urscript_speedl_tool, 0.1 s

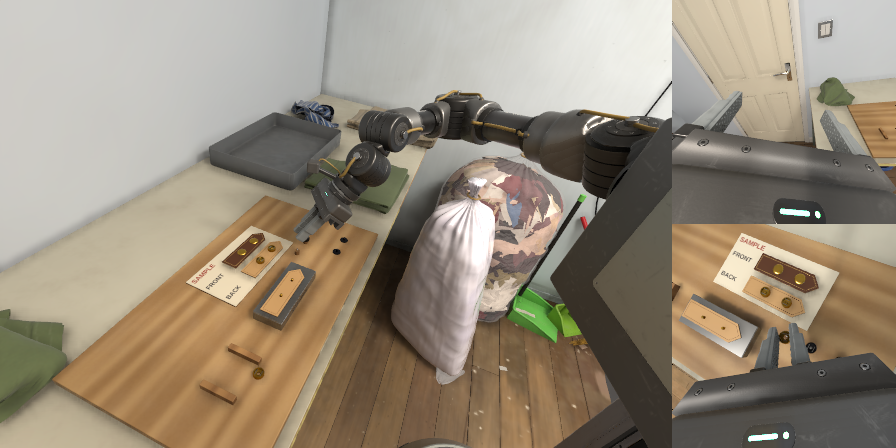R -16 472 586, -59 79 -17, -28 0 96, 15. L -12 125 -184, -95 17 25, 29 40 87, 110. Camera 1400, 8 60 80, 99 -13 0

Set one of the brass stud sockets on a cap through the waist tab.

speedl(in_tool([0.049, -0.213, 0.053, 0.29, 0.01, -0.39]), a=5) # right
rq_move(255) # right
speedl(in_tool([0.000, 0.000, 0.000, 0.00, 0.00, 0.00]), a=5) # left
rq_move(0) # left
